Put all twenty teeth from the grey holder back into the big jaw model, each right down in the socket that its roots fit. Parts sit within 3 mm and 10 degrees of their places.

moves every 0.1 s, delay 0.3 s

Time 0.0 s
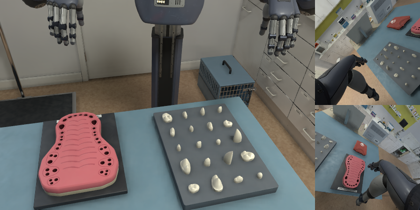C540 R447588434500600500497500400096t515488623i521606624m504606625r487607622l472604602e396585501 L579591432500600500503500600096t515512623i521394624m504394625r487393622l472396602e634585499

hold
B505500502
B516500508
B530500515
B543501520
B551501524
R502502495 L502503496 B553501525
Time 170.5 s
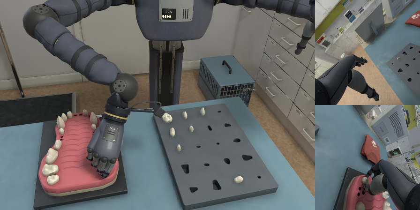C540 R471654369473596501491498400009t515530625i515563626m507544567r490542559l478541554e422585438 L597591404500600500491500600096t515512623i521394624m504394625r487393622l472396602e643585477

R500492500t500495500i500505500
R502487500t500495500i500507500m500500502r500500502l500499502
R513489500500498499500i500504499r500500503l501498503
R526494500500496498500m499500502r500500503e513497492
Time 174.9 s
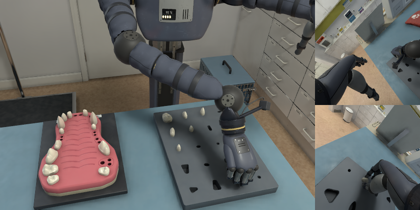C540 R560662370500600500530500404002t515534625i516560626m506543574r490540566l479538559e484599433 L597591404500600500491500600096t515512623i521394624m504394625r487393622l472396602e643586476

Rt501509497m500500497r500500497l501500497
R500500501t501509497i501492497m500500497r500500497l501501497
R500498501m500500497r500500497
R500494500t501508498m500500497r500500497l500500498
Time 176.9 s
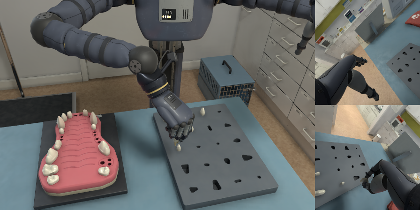C540 R511638387500600499586500450002t515535624i516558626m507545565r490542557l478541552e421589439 L597591404500600500491500600096t515512623i521394624m504394625r487393622l472396602e643586477

R443501520501474500500
R443502521501475500500e475501525
R444502521501476500500e479497522
R450502518501478500500
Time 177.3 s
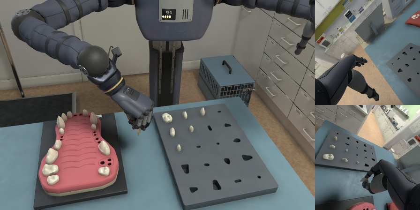C540 R488638395500600500598500482002t515535624i516558626m507545565r490542557l478541552e408592449 L596591404500600500491500600096t515512623i521394624m504394625r487393622l472396602e643586477

R458503515501481500500
R467504511501485500500
R475505509501488500500
R486507505
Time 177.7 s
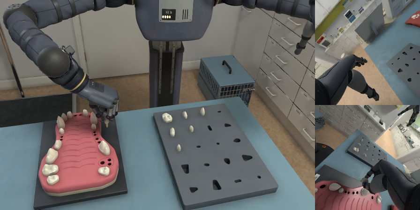C540 R463638403500600500598500519002t515535624i516558626m507545565r490542557l478541552e397592460 L596591404500600500491500600096t515512623i521394624m504394625r487393622l472396602e643586476

R495508502501498501500
R499506500
hold
hold
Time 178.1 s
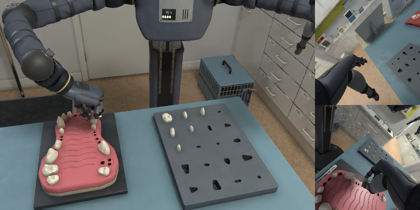C540 R456641406500600500595500530002t515535624i516558626m507545565r490542557l478541552e395593462 L596591404500600500491500600096t515512623i521394624m504394625r487393622l472396602e643586476

R500500500
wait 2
R501505500
R501511499499500499500
R500515499
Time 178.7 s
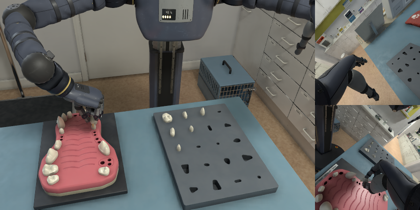C540 R456642406500600501595500530002t515535624i516558626m507545565r490542557l478541552e396593462 L596591404500600500491500600096t515512623i521394624m504394625r487393622l472396602e643586476

R500517499
R500517500
R500516500
R500513500
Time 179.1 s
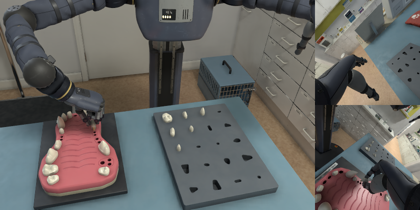C540 R456647405501600500595499530002t515535624i516558626m507545565r490542557l478541552e396595462 L597591404500600500491500600096t515512623i521394624m504394625r487393622l472396602e643586476

R500510500
R500506500
R500503500
hold
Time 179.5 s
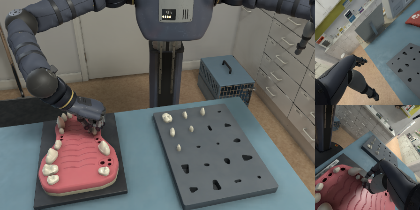C540 R457653405501600500595499530002t515535624i516558626m507545565r490542557l478541552e397597462 L597591404500600500491500600096t515512623i521394624m504394625r487393622l472396602e643586476

hold
Rt500507498i501494499
R500501500t500502500i500498500
R500500500t500499500i500501500
R500499500t500498500i500503500
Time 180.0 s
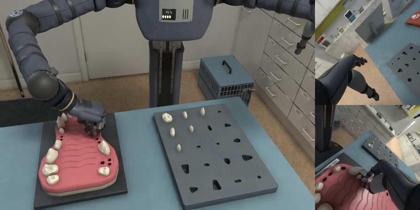C540 R457654405501600500595499530002t515535624i516558625m507545565r490542557l478541552e397598462 L597591404500600500491500600096t515512623i521394624m504394625r487393622l472396602e643586476

R499496500t500497500i500504500
R500492500t500496500i499504500e499494500
R500489500t500495500i499506500m500501503r500500503l500500502
R502488501m500501504r500500504l501497503
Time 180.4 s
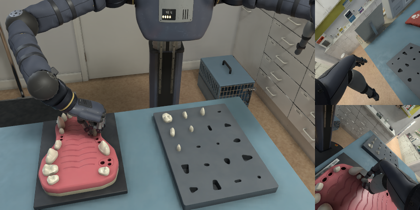C540 R457654405500600500595500530005t515532625i516560626m507545564r490542557l478541552e397597462 L597591404500600500491500600096t515512623i521394624m504394625r487393622l472396602e643586476

R510487504501500500500m500499506r500499503l501498505
R522487509503500501500m500499504r500500502
R538490515504499502500r500500502l500500503
R550493520505499502500m499500502r500500502e513501484
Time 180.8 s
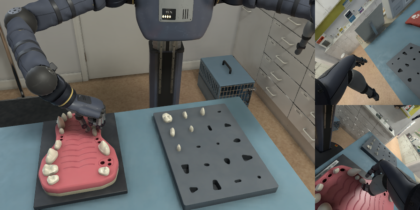C540 R457650405501600500595499530013t515528625i515565626m507545567r490541560l478540554e396595462 L597591404500600500491500600096t515512623i521394624m504394625r487393622l472396602e643586477

R557496522506500501500r500500502l500500502e517501480
R559499523506500501500m500500502r500500502e522501476
R559500524506499502500m500500502
R559500523506499502500
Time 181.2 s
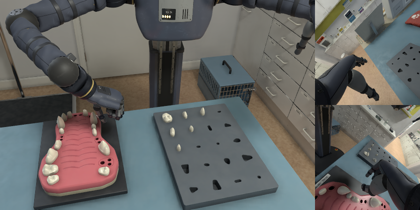C540 R475645413498600507595500531013t515527625i515566626m506544572r490541563l478539558e402595455 L596591404500600500491500600096t515512623i521394624m504394625r487393622l472396602e643586477

R559502523506499501500r500499501
R558503523506500501500m500500501
R552506521505500501500e537505479
R545508518504500501500e534504483
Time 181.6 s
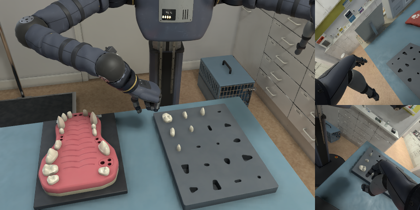C540 R498645423495599515595500532013t515527625i515567626m506544573r490541565l478539559e412597446 L596591404500600500491500600096t515512623i521394624m504394625r487393622l472396602e643586476

R534510514503500501500e528506488
R523512510502500500500
R513511505501500500500
R504509502
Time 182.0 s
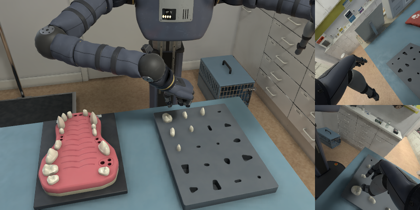C540 R523648434492597523595500532013t515527625i515567626m506544574r490540566l478539559e432600436 L597591404500600500491500600096t515512623i521394624m504394625r487393622l472396602e643586477

R500505500
hold
hold
R500504500t500501500i500499500
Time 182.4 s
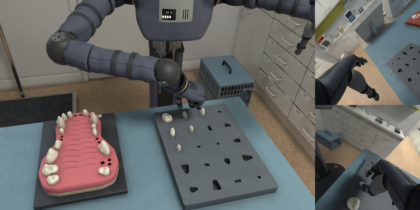C540 R528653436491596525595501533013t515527625i515567626m506544574r490540566l478539559e435603435 L597591404500600500491500600096t515512623i521394624m504394625r487393622l472396602e643586476

R500509500500500499500
R500514500
R499517500
R499515500
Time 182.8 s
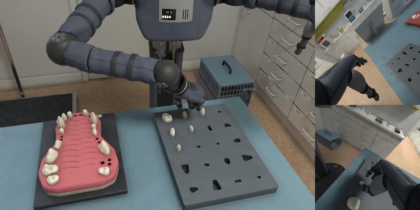C540 R528654436491597525595500533013t515527625i515566626m506544574r490540566l478539559e435604436 L597591404500600500491500600096t515512623i521394624m504394625r487393622l472396602e643586476

R500512500
R500507500
R500504501
hold
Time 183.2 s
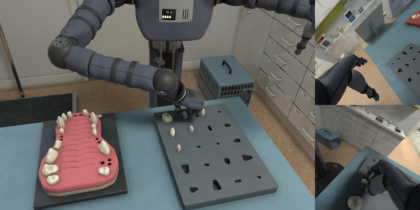C540 R528660436492596525595500533012t515528625i515566626m506544574r490540566l478539559e435607437 L597591404500600500491500600096t515512623i521394624m504394625r487393622l472396602e643586476

hold
R500502500
hold
Rt500505500i501494500
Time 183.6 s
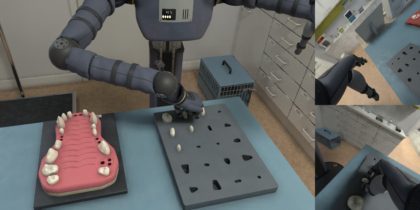C540 R528662436492597525595500532012t515528625i515566626m506544574r490540566l478539559e435608437 L597591404500600500491500600096t515512623i521394624m504394625r487393622l472396602e643586476

R500501501t500506500i501493500
Ri501492499
R501501501t499507499i500493499
Rt499506500i500494500
Rt499503499i500498499
Rt500507497i501493497m500500498r500500498l501500499
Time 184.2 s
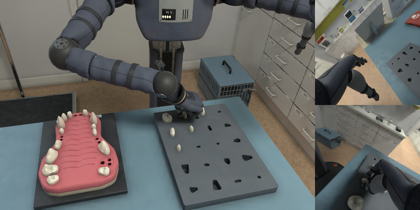C540 R528662436492597525595500532004t516532625i516558626m506544574r490540566l478539559e435608437 L596591404500600500491500600096t515512623i521394624m504394625r487393622l472396602e643586476

Rt500508497m500500497r500500497l501500497
Rt500510497i501492497m500500497
R500499501m500500497r500500497l501500497
R500497501m500500497r500500497
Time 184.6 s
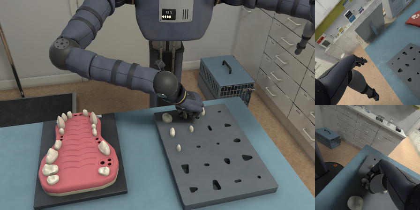C540 R528662436492597525595500532003t515533625i516557626m506544574r490540565l479539559e435608437 L597591404500600500491500600096t515512623i521394624m504394625r487393622l472396602e643586476

R500493500t501508498i501493498m500500497l500500498
R500488500t501506499i501495499m500500497r500501498l500501498
R500484500l500501499e499488497
R499480499
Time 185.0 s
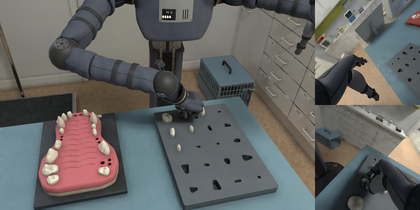C540 R528661436492597525595500533002t515534624i516557625m506544569r490540561l479539555e435607437 L597591404500600500491500600096t515512623i521394624m504394625r487393622l472396602e643586476

R494474498r500501500
R486470495
R470469490500501500500
R455471484500502500500
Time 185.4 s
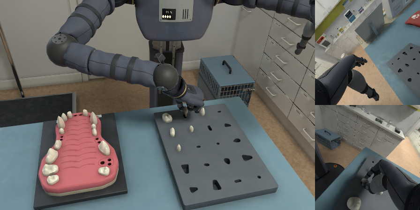C540 R528655436492597525595500533002t515534625i516557626m506544567r490541560l479540554e435603436 L597591404500600500491500600096t515512623i521394624m504394625r487393622l472396602e643585477

R445479481500503500500e462486518
R442488479501503500500e463489521
R441494479501503501500i501493498m500500501l500500501e466493523
R441498478500503501500t502507498e471494522
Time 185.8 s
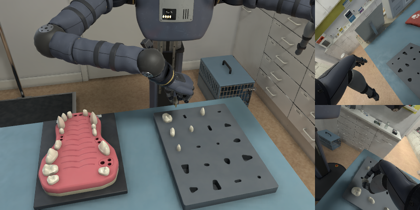C540 R513640430493597524595500530002t515534625i516557626m506544567r490541560l479540554e420596441 L597591404500600500491500600096t515512623i521394624m504394625r487393622l472396602e643586477

R441500478500503501500t502508498i501492497m500500499r500500499l500501500
R440500478501503500500m500500498l500501498
R440500479501502500500i501492497m500500498r500501498
R440501479500502501500m500500498
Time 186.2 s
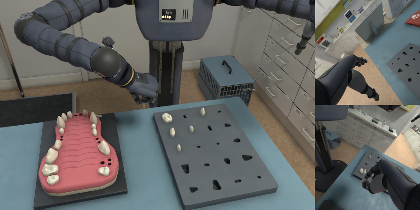C540 R490638421494597525597500526002t515534625i516557626m506544568r490542560l478540555e409594448 L597591404500600500491500600096t515512623i521394624m504394625r487393622l472396602e643586476

R441501479500503501500e491494509
R443501479500503501500e495495505
R448502481500502501500e499498501
R455503484500502501500e501497498
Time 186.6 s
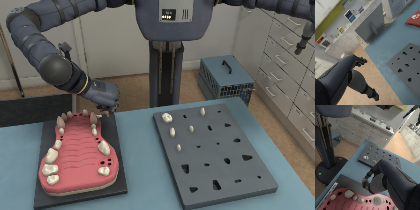C540 R463638411495597526598499522002t516534625i516557625m506544566r490542558l478541553e401593456 L596591404500600500491500600096t515512623i521394624m504394625r487393622l472396602e643586476

R465504487
R475504490500501501500
R487506494
R495508498t500507498i501495498
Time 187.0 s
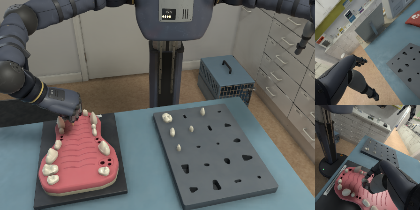C540 R440639403496596526598499517002t516534625i516557625m506544565r490542558l478541553e399591458 L596591404500600500491500600096t515512623i521394624m504394625r487393622l472396602e643586477

R499506500t500506499i501495499m500500501r500499501l501500501
Rm500500502r500499502
Rl501499501
Rm500500502l500499501
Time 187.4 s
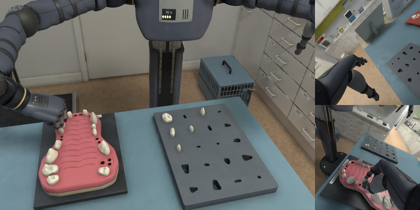C540 R432642400496596526599500517002t516534625i516557625m506544565r490542558l478541553e401592456 L597591404500600500491500600096t515512623i521394624m504394625r487393622l472396602e643586476

hold
hold
R500501498504498498500
R500503497509496497500
R501507497510495497500
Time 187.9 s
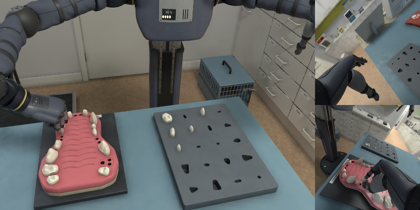C540 R433642400496596526599500517002t515534625i516557626m506544568r490541560l478540554e401592456 L597591404500600500491500600096t515512623i521394624m504394625r487393622l472396602e643586476

R501510497508496497500
R501514499505498498500
R500516500503499499500
R500516500
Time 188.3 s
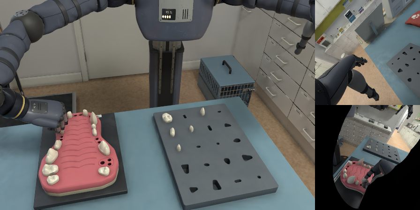C540 R433644399498593537597494522002t515534625i516557626m506544568r490541560l478540554e409595448 L597591404500600500491500600096t515512623i521394624m504394625r487393622l472396602e643586476

R500514500
R500512500
R500510500
R500506500t501506498i501494498r500500501
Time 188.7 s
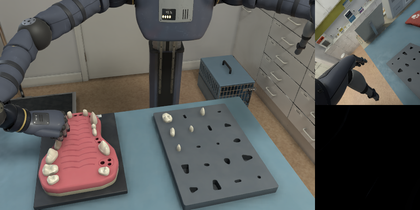C540 R433650399499591541597491523002t516534625i516557626m506544568r490541560l478540554e412598446 L596591404500600500491500600096t515512623i521394624m504394625r487393622l472396602e643586476

R500503500
hold
hold
Rt501506499i500495499r500500499
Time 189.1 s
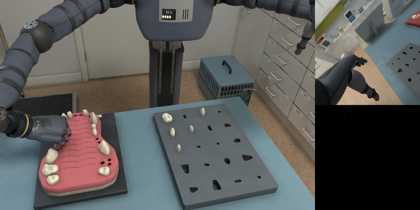C540 R433654399499591541597491523000t516536625i517555625m506544568r490541560l478540554e413599446 L597591404500600500491500600096t515512623i521394624m504394625r487393622l472396602e643586476

R499502500i500494498m500500499
Rt501507498i501493498m500500498r500501498l500501499
R499501500
R499499499500500501500m500500498r499501498l500501498
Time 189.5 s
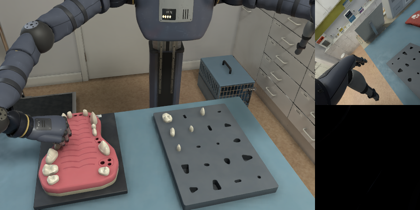C540 R433654399499591541597491523000t516536625i516555626m506544568r490541560l478540554e413599446 L597591404500600500491500600096t515512623i521394624m504394625r487393622l472396602e643586476

R499498499499501503500
R500497500499502505500t500505499i500494498
R500496501499503509500t500503499i500497499m500500501r500500501l501500501
R501496501498505513500m500500502r500499502l501499502
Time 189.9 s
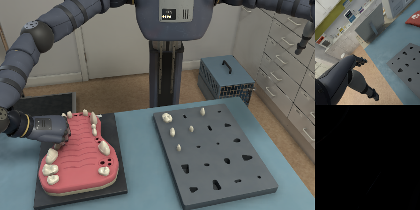C540 R433654399498591541597492523000t516538624i517554625m507544565r490542558l478541553e413599446 L597591404500600500491500600096t515512623i521394624m504394625r487393622l472396602e643586477

R501497501498506515500e489488507
R501498500498506515500
R501500500498506514500
R501501500498505514500
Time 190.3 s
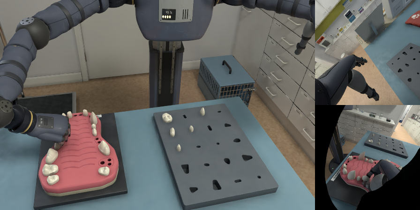C540 R433652399488591539598505518000t516537624i516553625m507544566r490542559l479541553e409597449 L597591404500600500491500600096t515512623i521394624m504394625r487393622l472396602e643586476

R500500500498504511500
R501499500499503507500
R501500500499502504500
Rm500499501r500500501l500500501
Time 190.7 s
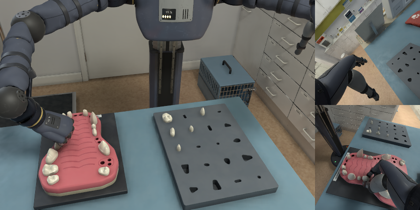C540 R432652399469587538595530508000t516537624i517553625m507544567r490541560l479540554e406593450 L596591404500600500491500600096t515512623i521394624m504394625r487393622l472396602e643586477

R499500500
hold
hold
hold
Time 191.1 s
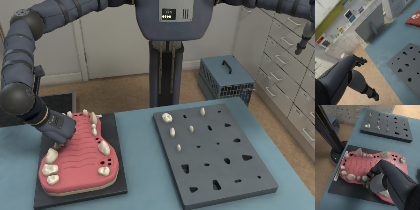C540 R432652399466586537594535505000t516537624i517553625m507544567r490541560l478540555e406592450 L597591404500600500491500600096t515512623i521394624m504394625r487393622l472396602e643586477

R500500500501499497500
R500500500502499494500
R500500500502499491500
R499499500502499489500
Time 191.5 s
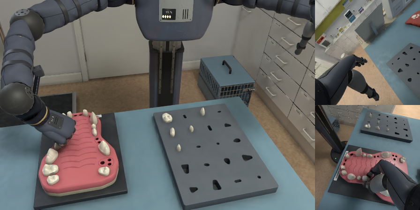C540 R432652399466586537594534506000t516537624i517553625m507543568r490541561l478540555e406592450 L597591404500600500491500600096t515512623i521394624m504394625r487393622l472396602e643586477

R499500501503498487500
R499501501503498486500
R499501500503498488500
R500502500503498490500
